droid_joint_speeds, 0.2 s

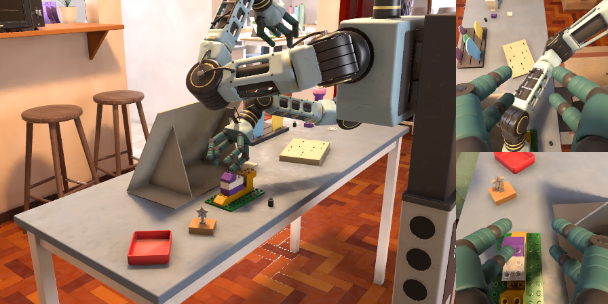R joints 33 2 -55 88 56 -61 54, 435 197 915, 1 78 -62, 100 0 0, 44, tips 19 -30 131, 19 30 131, -19 30 131, -19 -31 131. L joints 71 23 -34 118 98 -95 87, 384 -20 1234, -4 -71 -71, -100 5 1, 44, tips 19 30 131, 19 -30 131, -19 -30 131, -19 30 131. Torso joints 735. Base. Camera -325 1104 1353, 60 -73 -33, -78 -63 -1

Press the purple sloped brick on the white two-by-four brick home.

[-0.01, -0.06, -0.01, -0.18, 0.03, 0.08, -0.11, 0.61, 0.000, 0.000, 0.000, 0.000, 0.000, 0.000, 0.000, 0.000, 0.000, 0.000, 0.000, 0.000, -0.01, 0.00, 0.00, -0.06, 0.00, 0.00, -0.06, 0.61, 0.000, 0.000, 0.000, 0.000, 0.000, 0.000, 0.000, 0.000, 0.000, 0.000, 0.000, 0.000, -0.002, 0.000, 0.000, 0.00]
